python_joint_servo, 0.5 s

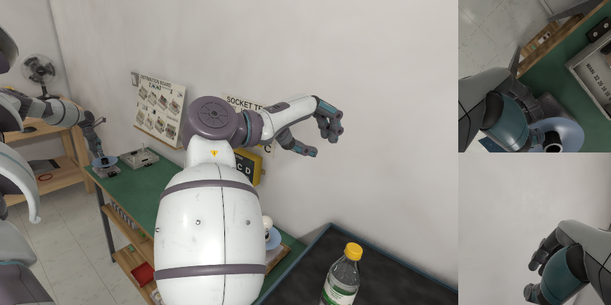R joints 53 66 -4 137 18 -81 54, 649 -432 561, 71 -25 -65, 61 -23 76, 25, tips 21 35 153, 30 80 155, 6 81 155. L joints 71 80 -83 47 135 -88 45, 454 769 64, -1 -96 -29, 2 -29 96, 17, tips 21 -40 153, 33 -77 155, 9 -78 154. Torso joints 498. Base. Camera 190 -689 772, 57 69 -45, 78 -62 4
right.servo_j([0.924, 1.158, -0.077, 2.383, 0.323, -1.421, 0.950])
right.gripper.move(0.025)
right.move_thumb(0.021, 0.035, 0.153)
right.move_index(0.030, 0.080, 0.155)
right.move_middle(0.006, 0.081, 0.155)
left.servo_j([1.241, 1.398, -1.454, 0.824, 2.361, -1.530, 0.788])
left.gripper.move(0.017)
left.move_thumb(0.021, -0.040, 0.153)
left.move_index(0.033, -0.077, 0.155)
left.move_middle(0.009, -0.078, 0.154)
torso.move(0.498)
base.move(0.000, 0.000, 0.000)

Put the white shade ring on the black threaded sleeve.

right.servo_j([0.923, 1.159, -0.075, 2.383, 0.323, -1.420, 0.950])
right.move_thumb(0.022, 0.035, 0.154)
right.move_index(0.030, 0.081, 0.155)
right.move_middle(0.006, 0.080, 0.155)
left.servo_j([1.266, 1.540, -1.391, 1.059, 2.329, -1.379, 0.774])
left.gripper.move(0.057)
left.move_thumb(0.021, -0.018, 0.153)
left.move_index(0.034, -0.097, 0.155)
left.move_middle(0.009, -0.099, 0.154)
